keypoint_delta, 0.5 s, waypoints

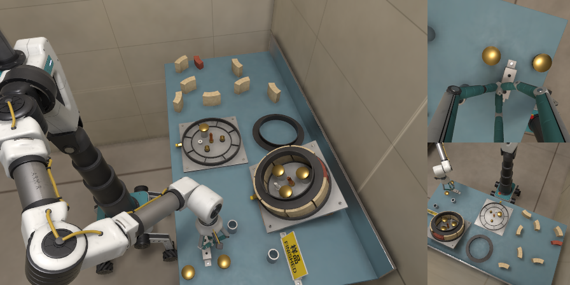R -45 1001 350, 1 100 0, -99 1 12, 8, tips 0 -9 198, 9 6 200, -10 6 199. Base. Camera 1086, -3 78 62, 100 4 0

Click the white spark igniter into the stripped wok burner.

R476485710503501504493500501t500514495i479487490m520487491 B500500500
